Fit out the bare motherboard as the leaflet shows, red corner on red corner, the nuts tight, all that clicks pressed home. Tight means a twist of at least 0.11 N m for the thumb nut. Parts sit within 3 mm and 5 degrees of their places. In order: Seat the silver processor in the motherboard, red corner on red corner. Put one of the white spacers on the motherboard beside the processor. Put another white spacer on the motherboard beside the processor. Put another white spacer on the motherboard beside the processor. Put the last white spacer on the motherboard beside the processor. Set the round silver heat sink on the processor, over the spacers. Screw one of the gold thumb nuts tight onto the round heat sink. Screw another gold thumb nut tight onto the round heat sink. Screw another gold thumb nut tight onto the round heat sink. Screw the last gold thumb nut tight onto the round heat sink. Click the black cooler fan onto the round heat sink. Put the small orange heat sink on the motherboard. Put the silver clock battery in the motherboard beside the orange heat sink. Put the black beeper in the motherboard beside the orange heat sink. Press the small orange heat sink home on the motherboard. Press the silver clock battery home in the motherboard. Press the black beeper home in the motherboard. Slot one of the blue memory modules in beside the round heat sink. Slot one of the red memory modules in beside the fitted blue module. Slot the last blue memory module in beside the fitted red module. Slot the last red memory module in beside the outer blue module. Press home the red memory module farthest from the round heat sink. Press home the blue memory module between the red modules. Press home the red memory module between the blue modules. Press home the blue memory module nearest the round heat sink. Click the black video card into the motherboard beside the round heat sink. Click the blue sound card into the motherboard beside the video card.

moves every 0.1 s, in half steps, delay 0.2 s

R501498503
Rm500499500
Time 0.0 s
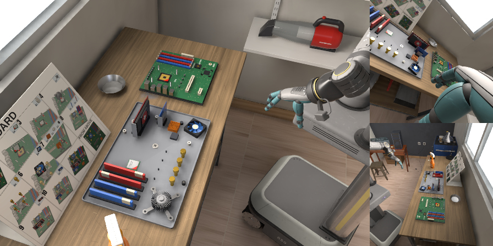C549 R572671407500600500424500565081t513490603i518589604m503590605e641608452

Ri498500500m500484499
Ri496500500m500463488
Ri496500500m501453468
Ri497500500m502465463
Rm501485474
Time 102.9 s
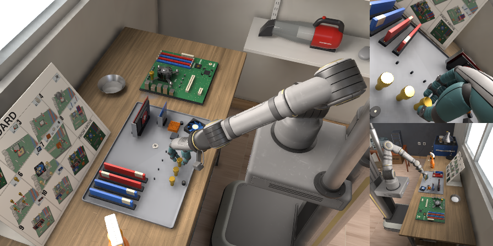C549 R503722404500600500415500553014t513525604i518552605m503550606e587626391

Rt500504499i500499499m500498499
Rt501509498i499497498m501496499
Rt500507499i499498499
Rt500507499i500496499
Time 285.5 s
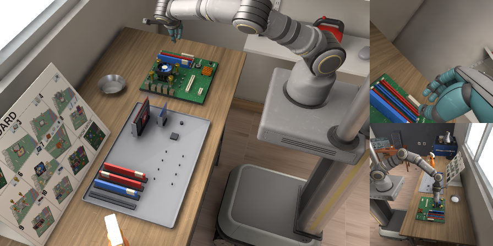C549 R498696524505600503534495594014t513527604i520553606m505553605e547623451

B508547500
B510556500
B511562500
B512566499
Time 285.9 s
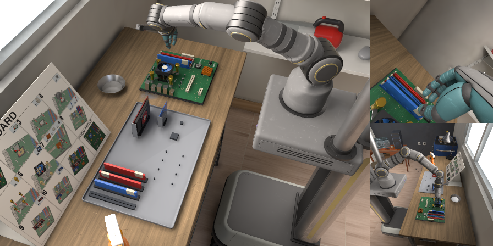C549 R493696515505600503534495594014t513527604i520553606m505553605e541623440

B512568499
B511567500
B510563500
B510557500
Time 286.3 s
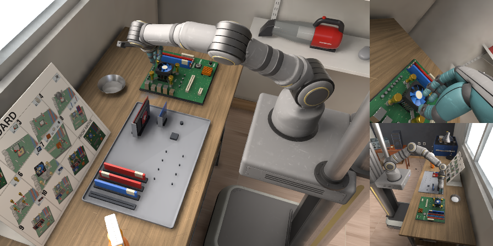C549 R479696489505600504534495594014t513527604i520553606m505553605e528623416

B509549500
B507539500
B505527500
B503514500
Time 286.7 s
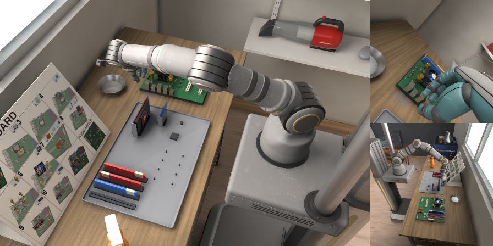C549 R468696469505600504534495594014t513527604i520553606m505553605e517623395

hold
hold
hold
hold
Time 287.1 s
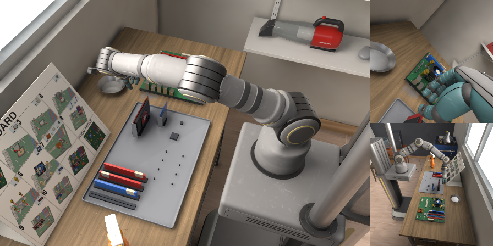C549 R463696460505600504534495594014t513527604i520553606m505553605e513623388

hold
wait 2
R500504500
R500516500e500518500
R500536500e500536500
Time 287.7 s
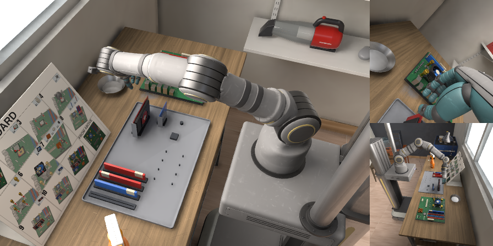C549 R464696461505600504534495594014t513527604i520553606m505553605e513623388

R501554503e500554500
R501568503e497564501
R501570503e497566501
R500568500e498564499
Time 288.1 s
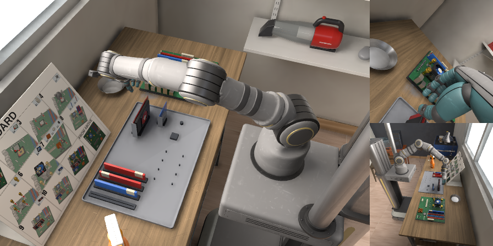C549 R464700460505600504534495594014t513527604i520553606m505553605e513627388

R500562500e500562500
R500560500e500562500
R502554501e503558499
R502540501e503548499
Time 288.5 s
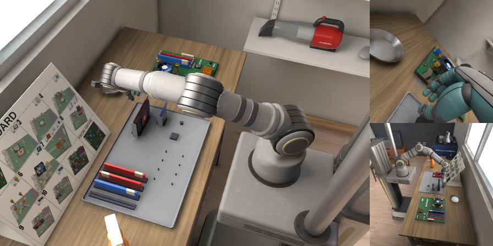C549 R464710461505600504534495594014t513527604i520553606m505553605e513637388

hold
hold
hold
hold
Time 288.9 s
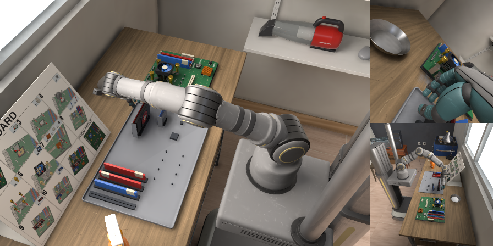C549 R464717461505600504534495594014t513527604i520553606m505553605e513645388

hold
R500470493t500499501
R498438476
R499412432499498502500
R499408388498498503500
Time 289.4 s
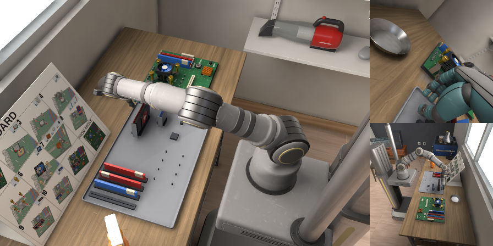C549 R464718460505600504534495594014t513527604i520553606m505553605e513645388

R501426347
R499448322496498502500
R500474312496496502500
R500494309496496502500
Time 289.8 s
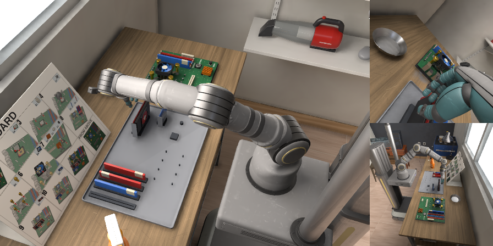C549 R463704447503600503533496594015t513526605i520553606m505553605e520637381

R500512316496496502500
R499528330496498502500
R499550353496498502500
R500568379496498502500
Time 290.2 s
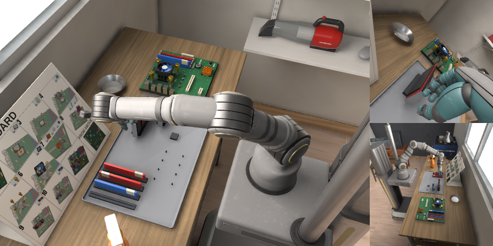C549 R463702419502600502532498595015t513526605i520553606m505553605e528632369

R502576415
R501572447
R501552475
hold
